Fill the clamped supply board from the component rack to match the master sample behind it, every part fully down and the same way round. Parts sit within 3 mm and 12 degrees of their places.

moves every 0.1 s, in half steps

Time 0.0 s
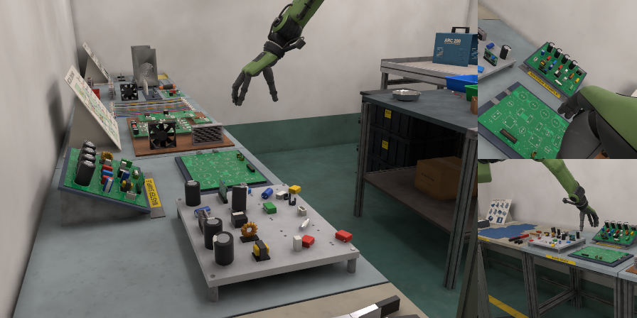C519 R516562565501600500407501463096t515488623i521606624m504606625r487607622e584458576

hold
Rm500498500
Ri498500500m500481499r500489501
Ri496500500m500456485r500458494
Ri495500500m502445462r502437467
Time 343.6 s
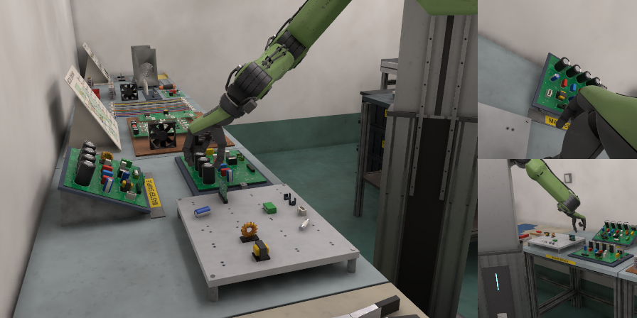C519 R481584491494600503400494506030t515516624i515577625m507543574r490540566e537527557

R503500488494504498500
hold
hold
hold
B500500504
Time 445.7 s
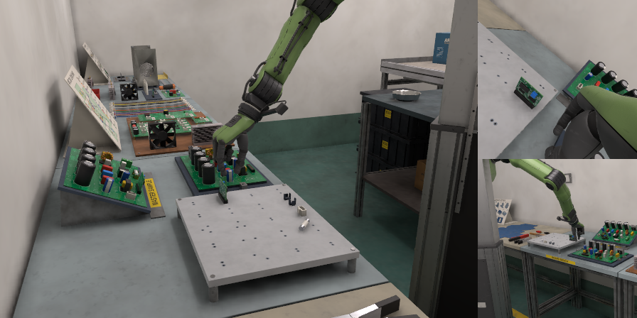C519 R496594505496600498412496453010t515529625i515564626m506544574r490540566e556495555

R491488472514506508500
R491484472514506508500
R491480472515506506500
R490480474515506506500
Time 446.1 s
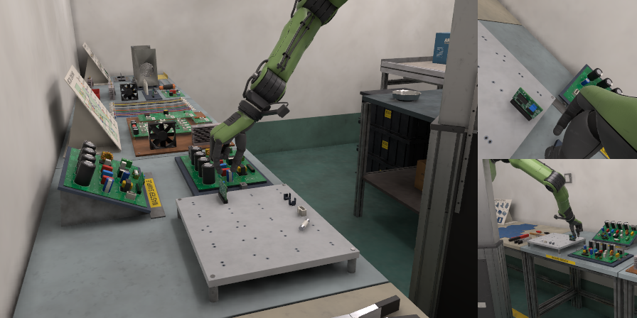C519 R493591500491599508410496457010t515529625i515564626m506544574r490540566e555497553

R491478472515508506500
R490478469513508506500
R494476460508510506500
R497478453505512504500
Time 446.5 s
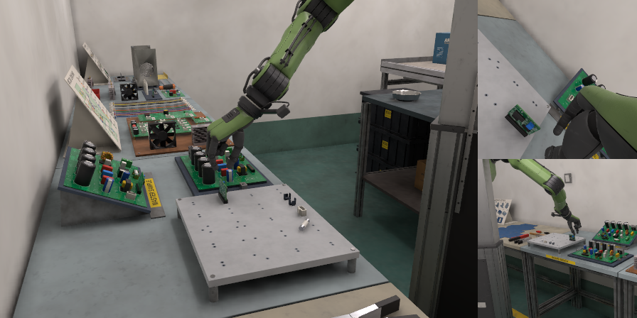C519 R492586493488598517407495463010t515529625i515564626m506544574r490540566e555502549

R503488444498514499500
R505500443495512498500
R505506454493510497500
R503506469493506497500
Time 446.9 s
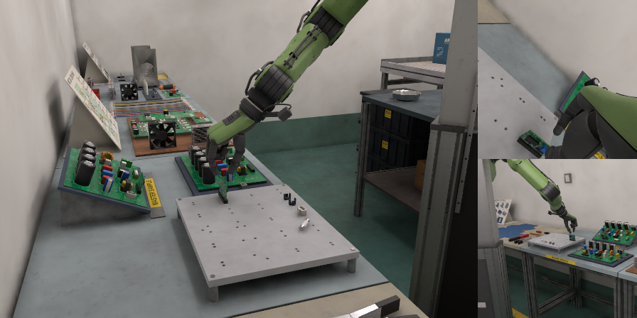C519 R492586483491599514405495471010t515529625i515564626m506544574r490540566e558510542

R503504484
hold
hold
hold
R498504499
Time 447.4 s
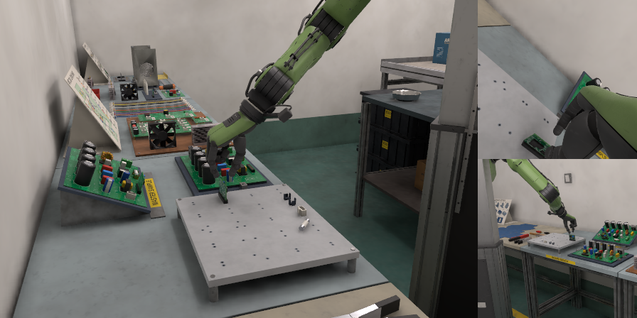C519 R493586481491599513404495471010t515529625i515564626m506544574r490540566e558512541

R496510498
R496518498
R496520498499500497500
R497522497
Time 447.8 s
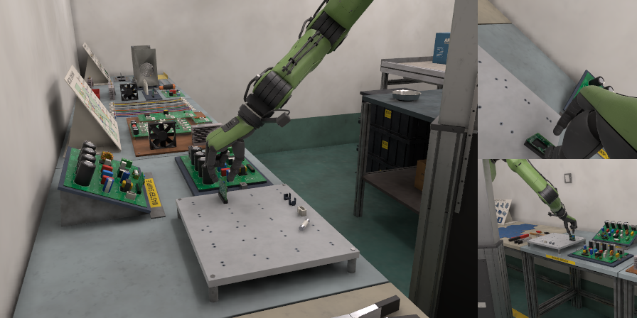C519 R492590481492599512404496471010t515529625i515564626m506544574r490540566e559514539

R497522497
R496520498501498498500
R498518499
R498512499
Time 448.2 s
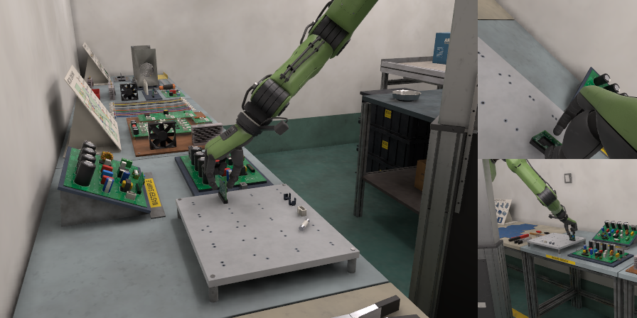C519 R492594481493599513404497470010t515529625i515564626m506544574r490540566e560517536

R498506499
R499504502
hold
hold
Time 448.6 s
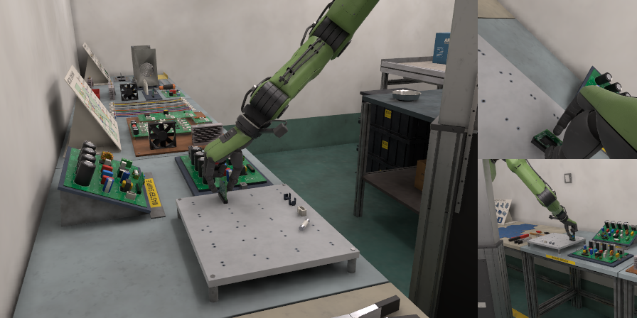C519 R491595481494599513405497470010t515529625i515564626m506544574r490540566e561517535

hold
R503498499
R504498500
R504498502
R504498502
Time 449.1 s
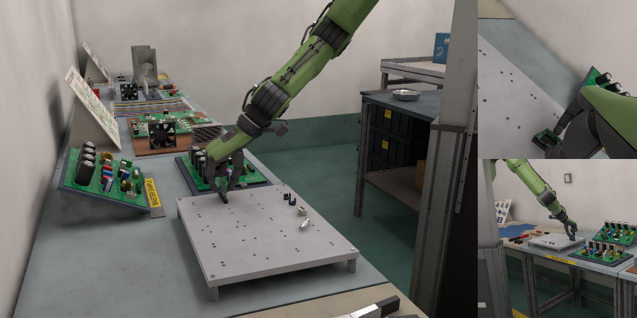C519 R492595481494599512405498470010t515529625i515564626m506544574r490540566e561517536

hold
R502500501500500500500
hold
R500500500
Rt500506500i501495500
Ri501494500
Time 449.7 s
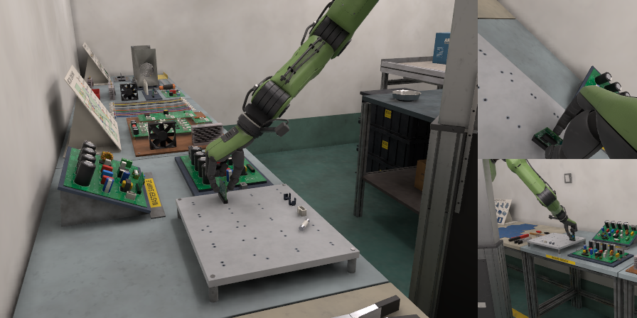C519 R492595481494599512405498470006t515532625i516562626m506544574r490540566e561517536

Rt500506500i501494500
Rt500505500i500494500
Rt500505500i500494500
Rt499505500i500494500
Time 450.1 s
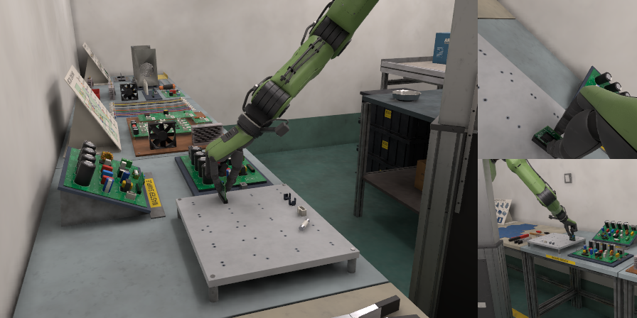C519 R492595481494599512405498470000t515537625i516556626m506544574r490540566e561517536

Rt500505498i501494498
Rt502515494i503484493m500500497r500500498
Rt503525488i505475487r500500497
Rt503528487i505473486m500500497
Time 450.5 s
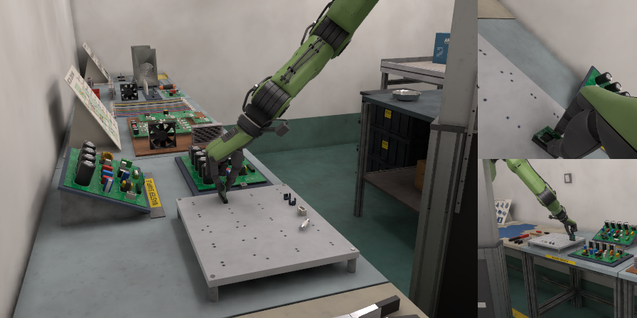C519 R492595481494599512405498470000t515539624i516554625m506544572r490540564e561517536

Rm500500497r500500497
Ri505473486m500500497r500500497
Rm500500497
Rt503527487m500500497r500500497
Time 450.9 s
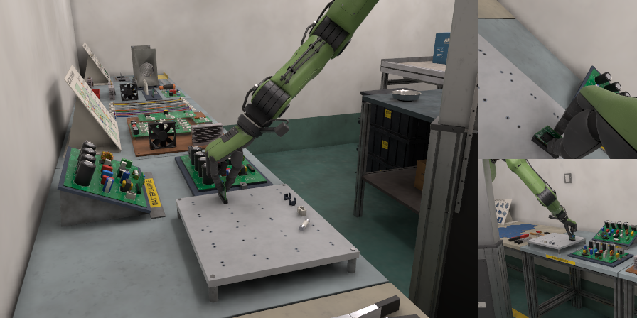C519 R492595481494599512404498470000t515539624i517554625m506544568r490540561e561517536

hold
Rm500500497r500501497
hold
Rm500500497r500501498
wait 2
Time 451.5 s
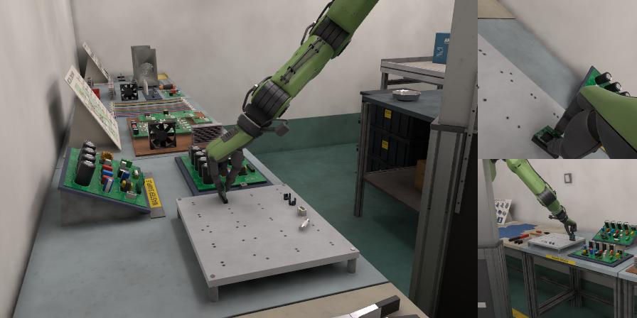C519 R492595481494599512404498470000t515540624i517554625m506544564r490541557e561517536

R503500499m500501499r500501499
hold
hold
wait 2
R500496500
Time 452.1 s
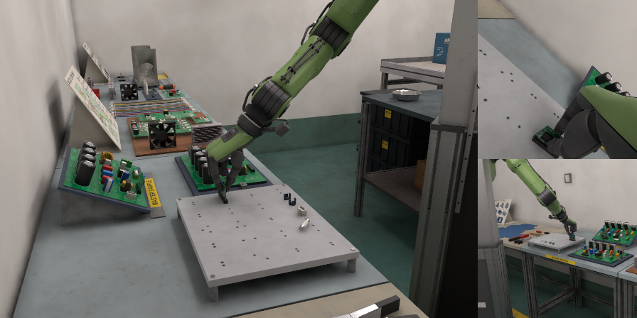C519 R492595481494599512405498470000t515540624i517554625m506545563r490542556e561517536

R500494500
R500494500
R501494498
R501492498502500501500
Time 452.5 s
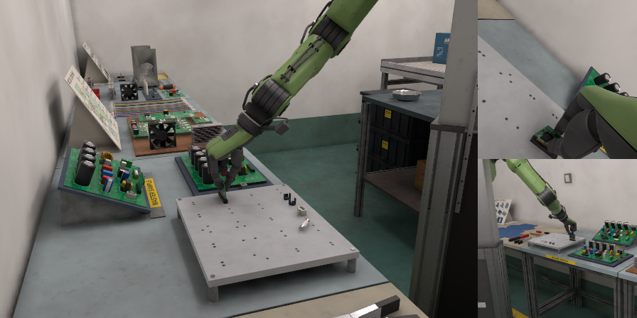C519 R492594481493599512404497471000t515540624i517554625m506545563r490542556e561516536

R501490498
R501488498502500501500
R500488500502500501500
R502488501502500501500t506527488r500501500
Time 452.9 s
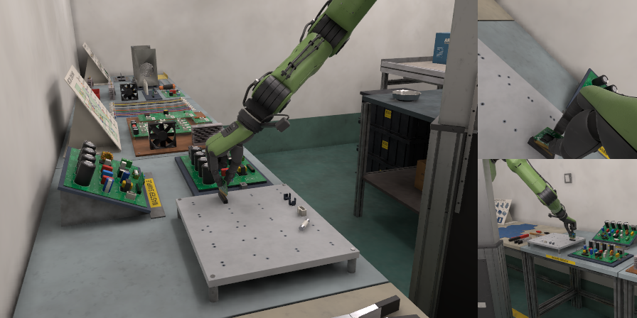C519 R492591481493599514404497470000t514540624i517554625m506545563r490542556e560515537

R503488499502500501500
hold
R500496500
hold
hold
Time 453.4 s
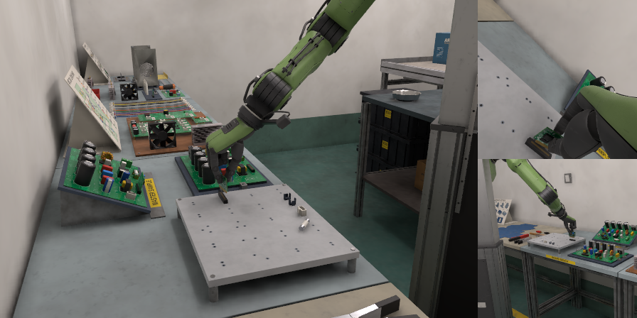C519 R492590481492599515405497470000t515540624i517554625m506545563r490543556e559515538

R497490488499494502500
R496482474498486504500
R501478459497478507500
R510484448495472507500
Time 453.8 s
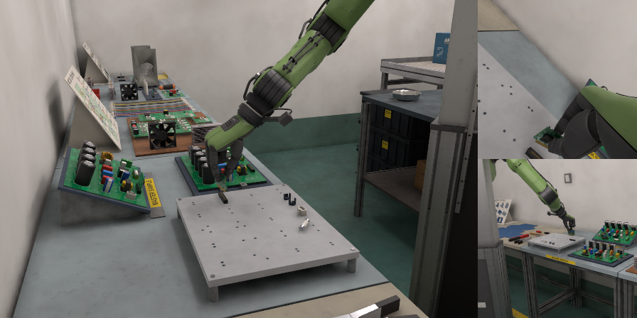C519 R492587476488598513408494462000t515540624i517554625m506545563r490543556e559515538

R522496440493468506500
R530506437493466506500
R532504438492466508500
R528496440492468509500
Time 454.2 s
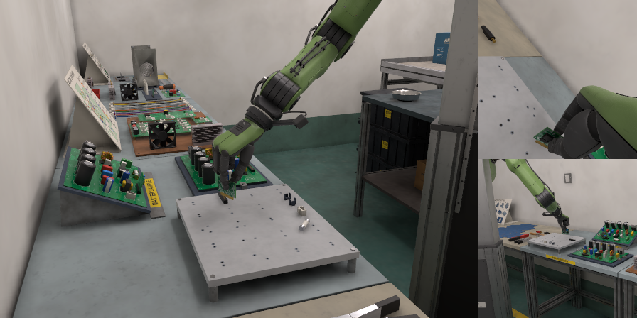C519 R496587463481598505420488442000t515540624i517554625m506545563r490543556e563519535

R523492449493474510500
R518490458494478508500
R516492468495484507500t507527487
R516498479496488505500
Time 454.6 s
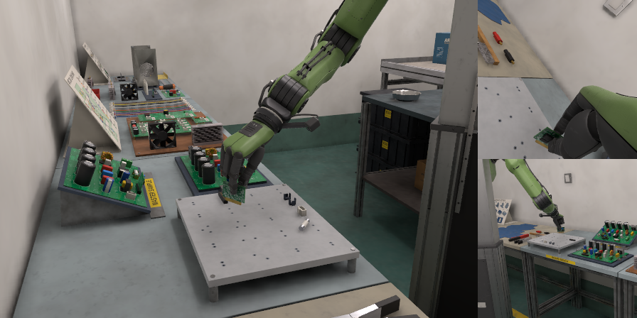C519 R500585453475597497431480430000t515540624i517554625m506545563r490543556e566521532

R509500489
hold
hold
hold
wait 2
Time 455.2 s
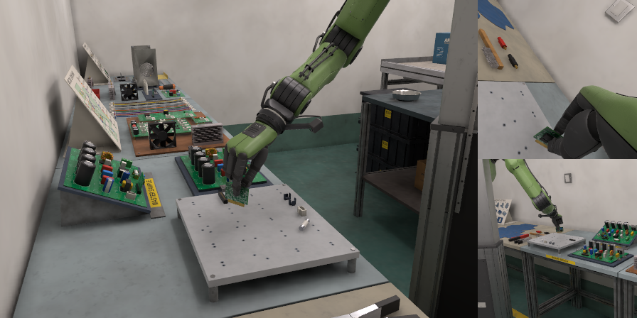C519 R501585452474596495433479429000t515540624i517554625m506545563r490543556e567522532

B500500494
B500500482
B500500468
B500500456
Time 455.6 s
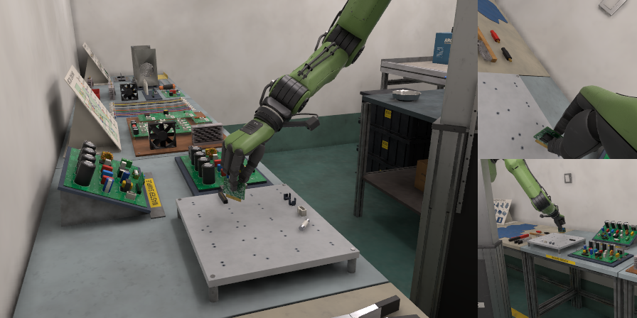C519 R499585460474596497429479433000t515540624i517554625m506545563r490543556e569522535

R501500503 B500500445
R501500503 B500500436
B500500429
R500498502 B500500424
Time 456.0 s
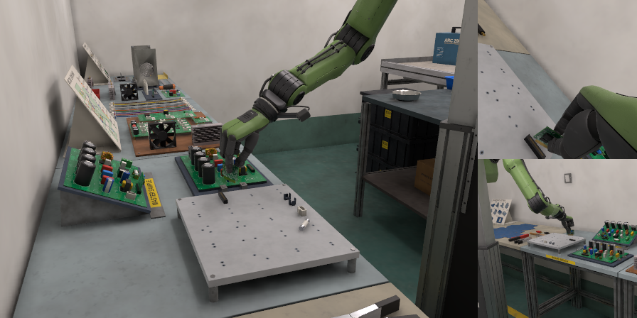C519 R497585488474596502417479448000t515540624i517554625m506545563r490543556e579522548

B500500420
B500500420
R500500500 B500500422
B500500425
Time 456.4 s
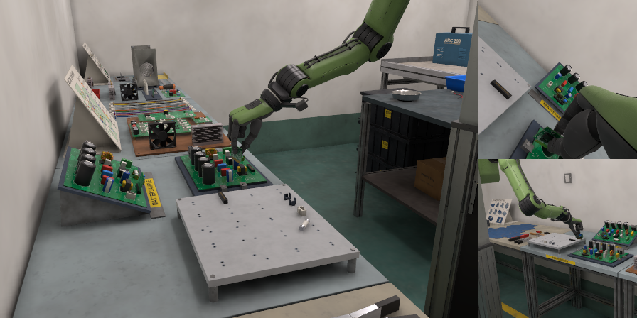C519 R502585521475596508408479468000t515540624i517554625m506545563r490543556e595522560

B500500431
B500500439
B500500449
B500500460
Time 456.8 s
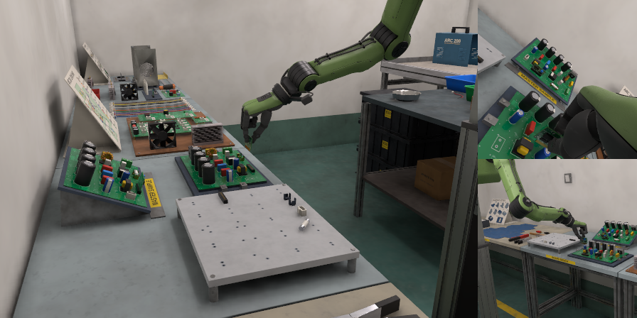C519 R510585544477596512404479484000t515540624i517554625m506545563r490543556e610522568

R499500496 B500500473
B500500486
R497500497
hold
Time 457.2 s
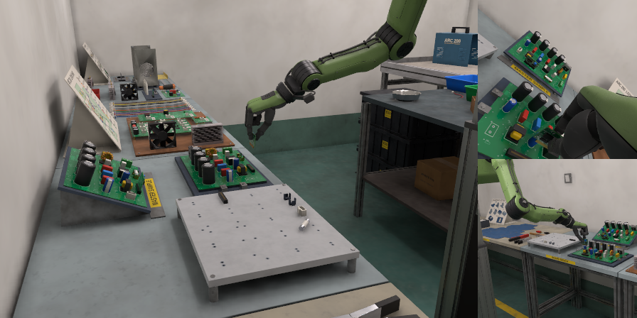C519 R512585549477596513403479488000t515540624i517554625m506545563r490543556e614522569

hold
hold
R500500500t508527487
R499508498
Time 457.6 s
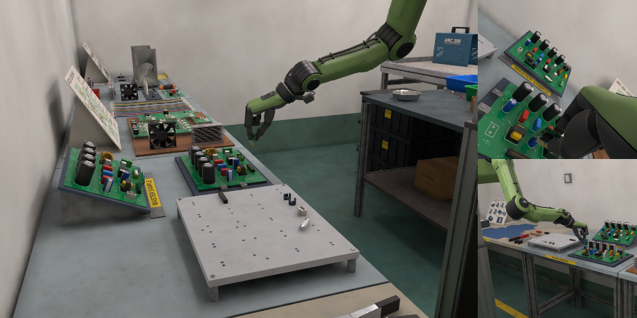C519 R512585549477596513403479488000t516540624i517554625m506545563r490543556e614522569

R496518495501500498500
R496528493
R495532495501502496500
R498536494t503527487i505474486
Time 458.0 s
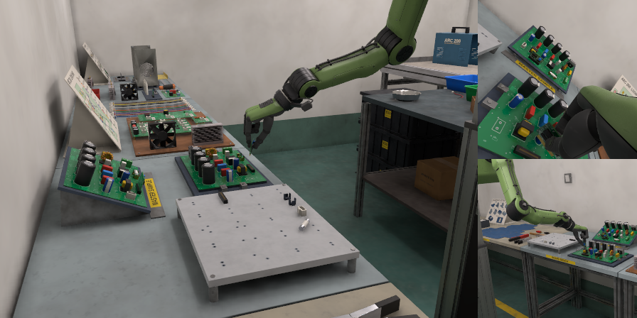C519 R511591548480597514403481488000t520540624i517554625m506545563r490543556e613525564

R498534494501500496500
R498532494
R497524497t501526488
R499518498499500498500
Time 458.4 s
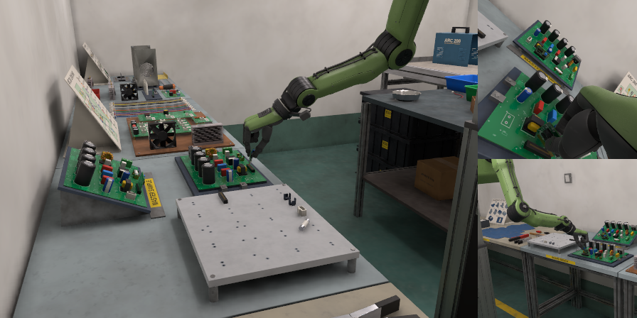C519 R511597547481597514402483488000t519540624i516554625m506545563r490543556e611527560

R500512500
hold
hold
R500500500
Rt500526487
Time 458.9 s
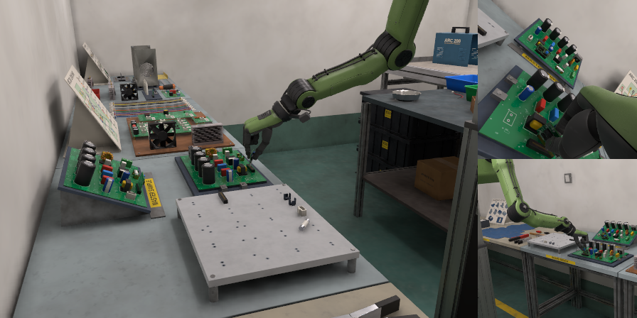C519 R511599547482597514402483488000t519540624i516554625m506545563r490543556e610528559

hold
hold
hold
hold
hold
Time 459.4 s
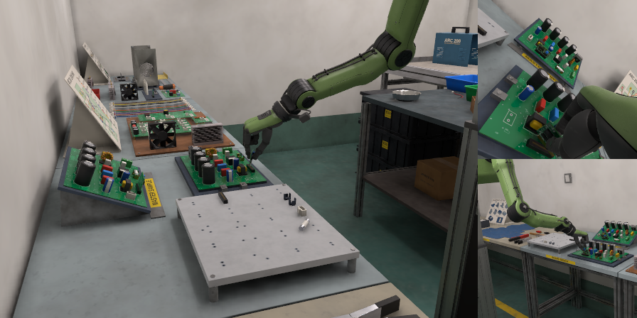C519 R511599547482597514402483488000t519540624i516554625m506545563r490543556e610528559

R499490498502500499500
R499480498t500526488i506473486
R499470498
R499466498
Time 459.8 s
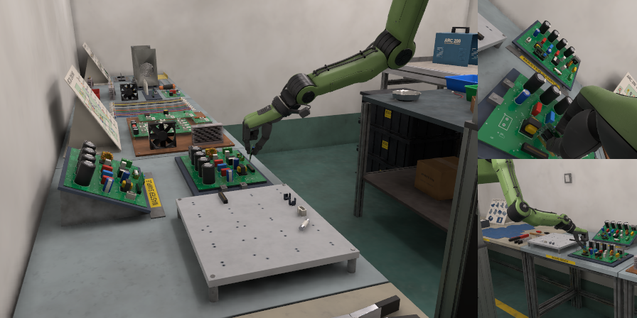C519 R511594546482597515402483488000t518540624i516554625m506545563r490543556e611527560

R500468500502500499500
R502472499
R500478500
R500484500500500500500
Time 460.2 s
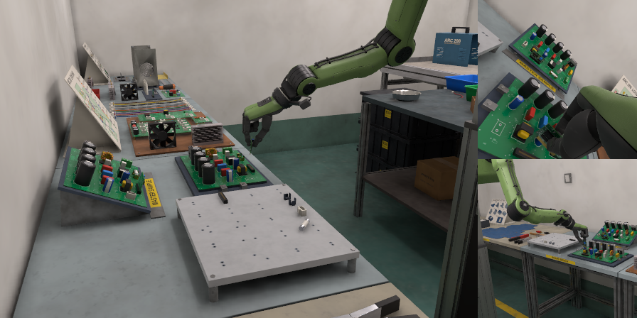C519 R511589547482597516402483488000t517540624i516554625m506545563r490543556e612526563

R500492500
R500496500500500500500
hold
Rt500526488
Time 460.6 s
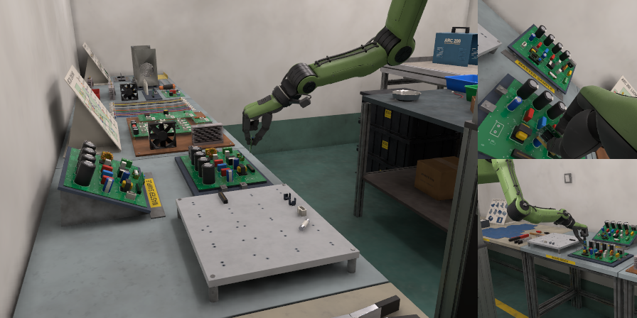C519 R511588547481597516402483488000t517540624i516554625m506545563r490543556e612525564

R499500498
B500500508
B500500523
R499500498 B500500541
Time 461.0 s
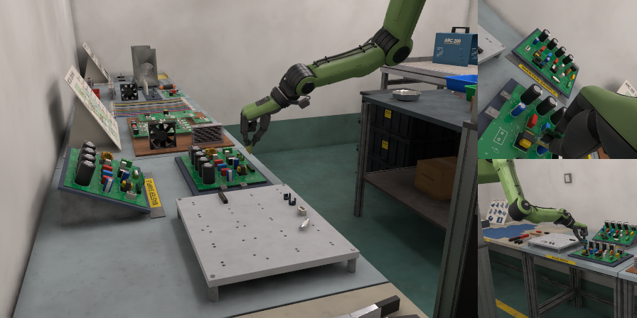C519 R509588541481597515403483484000t514540624i516554625m506545563r490543556e610525563

B500500555
R497500497 B500500565
Rt505526488 B500500571
R500500498 B500500572
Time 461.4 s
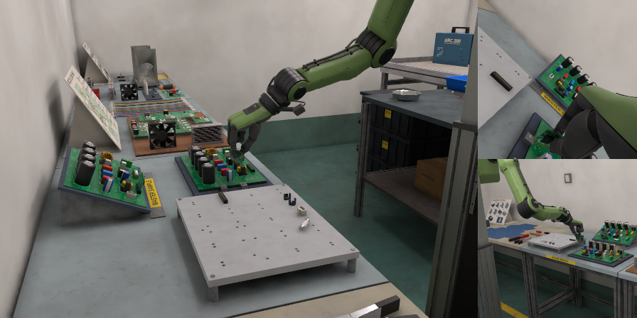C519 R500588515478597512407483466000t513540624i516554625m506545563r490543556e596525556

B500500570
B500500562
B500500551
Rt507526489 B500500536
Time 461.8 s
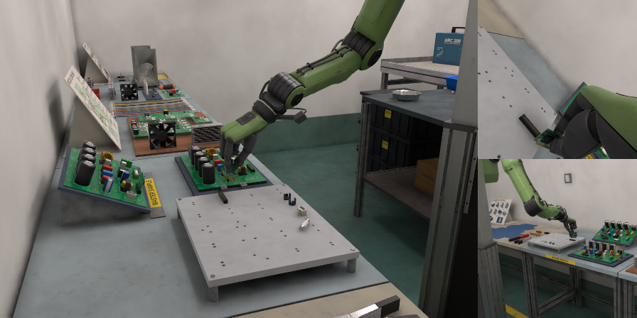C519 R497588490477597508414483451000t513540624i516554625m506545563r490543556e584526546

R502498502 B500500519
hold
R501500504
hold
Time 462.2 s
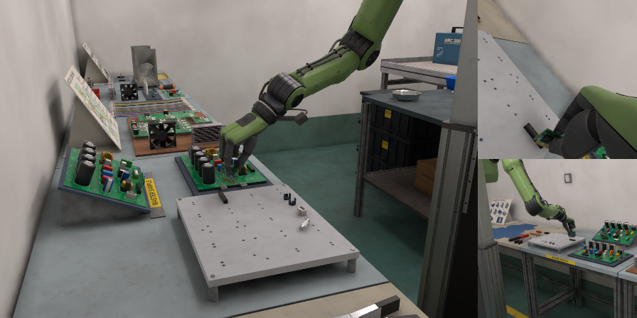C519 R497588488476597507415483449000t514540624i516554625m506545563r490543556e582525544

hold
hold
hold
hold
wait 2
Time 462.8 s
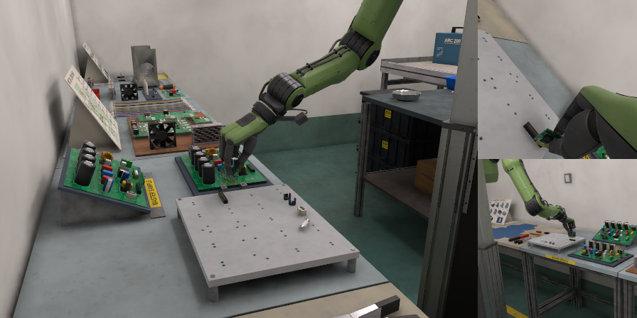C519 R497588488476597507415483449000t514540624i516554625m506545563r490543556e582525544

Rt507526487
hold
hold
hold
